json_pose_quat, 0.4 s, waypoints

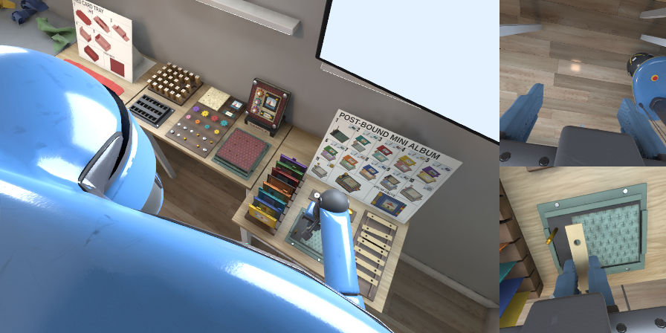R 391 -34 96, 0 0 -100, 1 -100 0, 17. L 258 698 200, 0 0 -100, 0 -100 0, 94. Base. Camera 85 35 938, 40 25 -88, 54 -84 0
{"right": {"position": [0.391, -0.034, 0.096], "rotation": [0.002, -1.000, -0.005, 0.001], "gripper": 0.017}, "left": {"position": [0.258, 0.698, 0.200], "rotation": [0.000, 1.000, 0.000, 0.000], "gripper": 0.094}, "base": [0.000, 0.000, 0.000]}

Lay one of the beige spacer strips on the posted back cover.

{"right": {"position": [0.389, 0.005, 0.082], "gripper": 0.000}}
